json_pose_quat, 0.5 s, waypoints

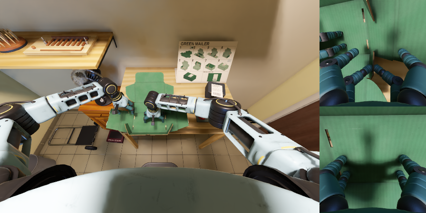R 427 38 875, 1 0 -100, -1 100 0, 101, tips 18 -58 130, 19 59 131, -19 58 131, -19 -58 131. L 459 203 934, -2 -18 -98, 9 98 -18, 76, tips 19 57 131, 19 -35 131, -19 -7 128, -19 7 129. Base. Head 0 58. Camera 120 1 1522, 53 0 -85, 0 -100 0
{"right": {"position": [0.427, 0.038, 0.875], "rotation": [0.003, -0.006, 1.000, 0.001], "gripper": 0.101, "thumb": [0.018, -0.058, 0.130], "index": [0.019, 0.059, 0.131], "middle": [-0.019, 0.058, 0.131], "ring": [-0.019, -0.058, 0.131]}, "left": {"position": [0.459, 0.203, 0.934], "rotation": [0.004, -0.048, -0.995, 0.091], "gripper": 0.076, "thumb": [0.019, 0.057, 0.131], "index": [0.019, -0.035, 0.131], "middle": [-0.019, -0.007, 0.128], "ring": [-0.019, 0.007, 0.129]}, "base": [0.000, 0.000, 0.000], "head": [0.001, 1.011]}

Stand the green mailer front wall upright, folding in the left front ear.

{"right": {"position": [0.426, 0.037, 0.866], "rotation": [0.001, -0.009, 1.000, 0.002], "gripper": 0.102, "thumb": [0.019, -0.058, 0.131], "index": [0.019, 0.058, 0.130], "ring": [-0.019, -0.056, 0.132]}, "left": {"position": [0.412, 0.183, 0.919], "rotation": [0.002, 0.073, -0.997, 0.024], "middle": [-0.019, 0.002, 0.124], "ring": [-0.019, -0.002, 0.124]}, "head": [0.001, 1.008]}
